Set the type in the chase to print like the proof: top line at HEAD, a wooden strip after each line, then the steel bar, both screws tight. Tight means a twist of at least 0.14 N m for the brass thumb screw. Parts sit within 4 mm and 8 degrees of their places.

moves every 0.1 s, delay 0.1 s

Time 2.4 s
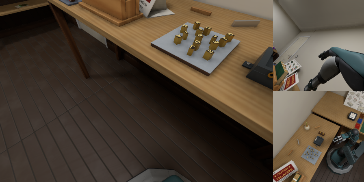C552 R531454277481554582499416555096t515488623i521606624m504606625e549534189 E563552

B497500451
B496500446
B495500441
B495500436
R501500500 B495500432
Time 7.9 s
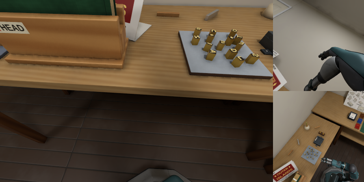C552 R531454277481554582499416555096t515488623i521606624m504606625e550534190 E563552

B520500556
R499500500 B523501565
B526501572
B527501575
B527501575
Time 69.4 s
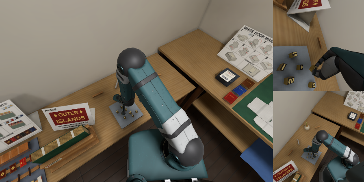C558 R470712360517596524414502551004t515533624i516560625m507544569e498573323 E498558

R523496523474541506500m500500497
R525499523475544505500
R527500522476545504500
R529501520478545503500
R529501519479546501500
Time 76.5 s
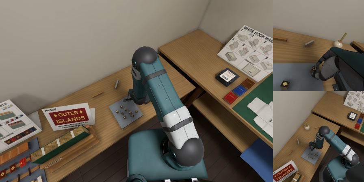C558 R483719368466594499497500600012t515528625i515566626m506543574e508583335 E498558

R496510504500499499500t500506500i501493500
R497508503500499499500t500505500i500494500
R499503501500498498500t500503500i500499500
R499501500501492493500t500503499i500496499
R498501501502484487500m500500499
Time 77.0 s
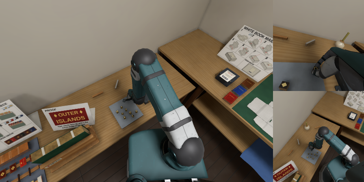C558 R482722370469595498493500600005t515533625i515561627m506544574e507585335 E498558

R497501501503479484500m500500498
R496501499504476482500t499503499
R496501498507473482500
R496501498509471482500
R497501498511471483500
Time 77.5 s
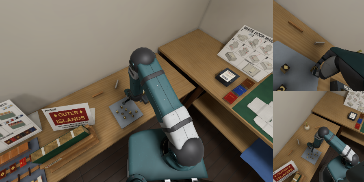C558 R482722370501600502451499587005t515532625i515561626m506544572e505583333 E498558

R497501497513471484500
R498502496515472485500
R498503495517474487500
R499503495518477489500
R500503496517481490500
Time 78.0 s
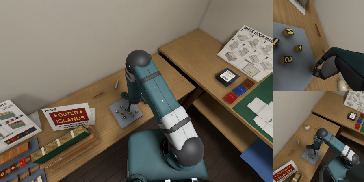C558 R481723369521591536414500551005t515532625i515561626m506544572e501586332 E498558

R500502498510489494500
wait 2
Rt500502499i500498499
Rt500501500i500499500
Rt500499500i500501500
Rt500497500i500503500
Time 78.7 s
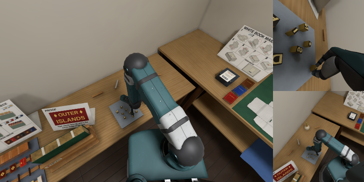C558 R481723369521584549408501538006t514531625i515561627m506544572e500588332 E498558

Rt500495500i499505500
Ri499506499m500500501
Rt501499499i500503499
Ri500501499m500500501
Ri500499500m500500501
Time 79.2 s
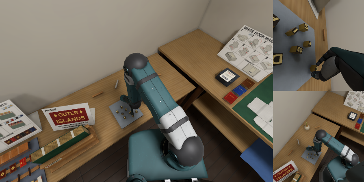C558 R481723369521584549408501538012t515528624i515566625m506544573e500588332 E498558

R500498500
R500497500
hold
hold
hold
R501499502494506503500t500503501i501494500
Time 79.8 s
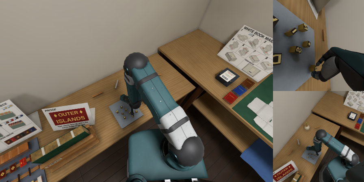C558 R481722369521584549408501538012t515528624i515566626m506544574e500587332 E498558

R501498504489512506500
R501499503492509504500t500504500i501494500
R500499501t500506500i500494500
R500495500t500503499i500497499
R500490500t501506498i501494497m500500498
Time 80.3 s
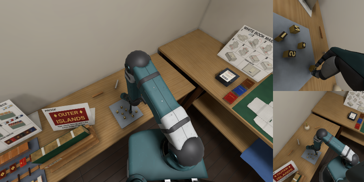C558 R482721369521590537413500549006t515531625i516560626m506544574e502584332 E498558

R501482500t500507498i501493497m500500497
R503475502500501500500t500508498i501493498m500500497
R515474510499505501500m500500497
R530478519499510501500m500500497
R541487525498513501500
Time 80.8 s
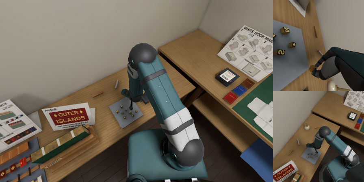C558 R488710374523591535417500555005t515531624i516559625m506544570e509573330 E498558

R548495527498514501500m500500497
R551499526499515501500
R553499524499515501500t501508498m500500497
R555499521499515501500
R553500517499514501500
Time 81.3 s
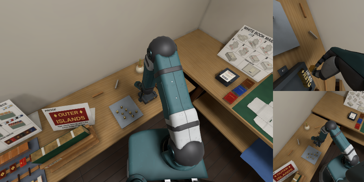C558 R515708386529592525435500576005t515532624i516559626m507544566e525572335 E498558

R540506511499510500500
R524512506500506500500
R512509503
hold
hold
